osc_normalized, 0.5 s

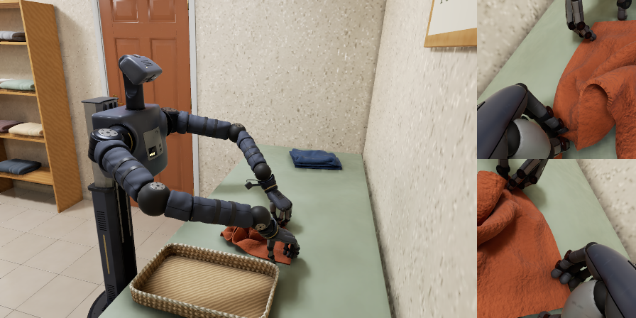R 677 -172 16, 3 4 -100, 62 78 5, 46, tips 15 16 124, 21 78 125, 4 78 126, -12 78 121, -28 80 109. L 641 35 17, 4 -3 -100, -86 51 -5, 0, tips 15 -36 125, 21 -51 126, 5 -51 125, -12 -47 122, -28 -49 109. Base. Camera 784 -1120 691, -25 91 -33, 96 27 2

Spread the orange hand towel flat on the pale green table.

[0.005, 0.006, -0.008, -0.030, 0.026, 0.000, 0.24, -0.002, 0.027, 0.000, 0.000, -0.030, -0.001, 0.000, -0.034, -0.002, 0.002, -0.022, -0.002, 0.000, -0.032, 0.000, 0.000, 0.000, 0.000, 0.000, 0.000, 0.000, 1.00, 0.000, 0.000, 0.000, 0.000, 0.000, 0.000, 0.000, 0.000, 0.000, 0.000, 0.000, 0.000, 0.000, 0.000, 0.000, 0.000, 0.000, 0.000]
